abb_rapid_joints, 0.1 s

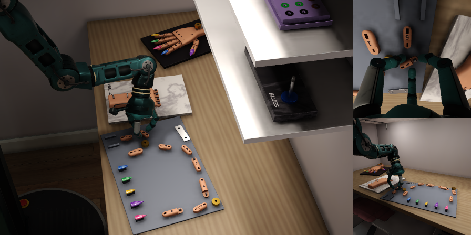R joints -12 16 70 -33 -108 -63, 429 23 30, -2 3 -100, 34 94 2, 33, tips 0 -25 153, 21 12 152, -21 12 153. Torso joints 778. Base. Camera 336 -1238 1389, 12 69 -72, 99 -16 0
MoveAbsJ [-12.5,16.1,70.2,-33.2,-107.6,-62.6], vmax, fine, tool0;
g_MoveTo 32.7;
Set_thumb [0.0,-24.9,152.6];
Set_index [21.2,12.2,152.4];
Set_middle [-21.3,12.3,152.5];
Set_torso [777.5];
Set_base [0.0,0.0,0.0];

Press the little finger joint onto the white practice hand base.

MoveAbsJ [-12.4,16.3,68.8,-32.8,-106.8,-61.7], vmax, fine, tool0;
g_MoveTo 32.9;
Set_thumb [0.0,-25.0,152.6];
Set_index [20.8,12.4,152.6];
Set_middle [-20.7,11.6,152.8];
Set_base [0.2,0.0,0.0];
